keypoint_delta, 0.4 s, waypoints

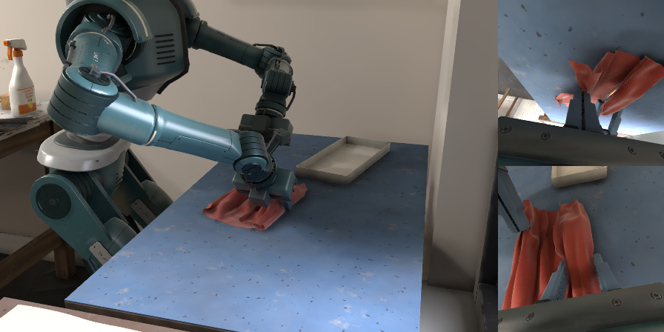R 60 457 1127, 28 71 65, 92 1 -40, 39. L 18 424 1231, -23 81 -54, 93 1 -38, 2. Base. Camera 475, 0 32 95, 100 -1 0

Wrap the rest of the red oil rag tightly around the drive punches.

R500500500505500498496500502 L554486474496501502504501499 B500500500
